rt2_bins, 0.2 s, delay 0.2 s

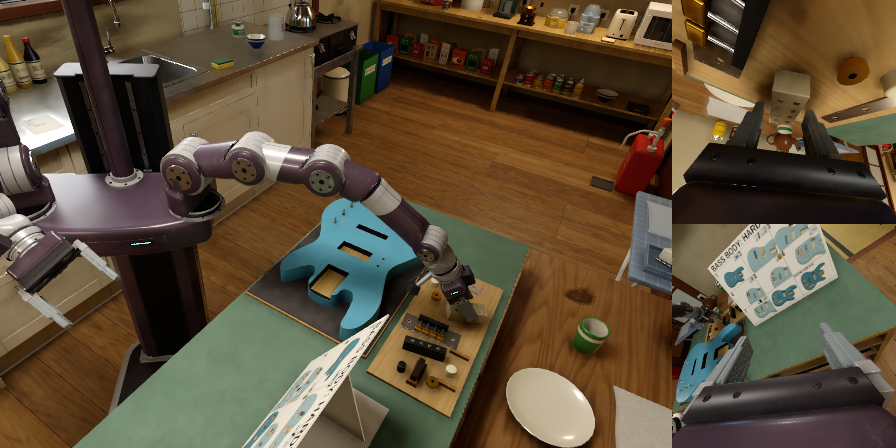R 378 43 1089, 48 72 -49, 64 -68 -37, 94. L 298 826 897, 12 56 -82, -98 20 0, 54. Base. Camera 950 356 1684, -77 15 -61, 15 99 6

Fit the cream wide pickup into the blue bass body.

0 128 128 128 128 128 128 0 128 127 128 129 126 128 181 128 128 128
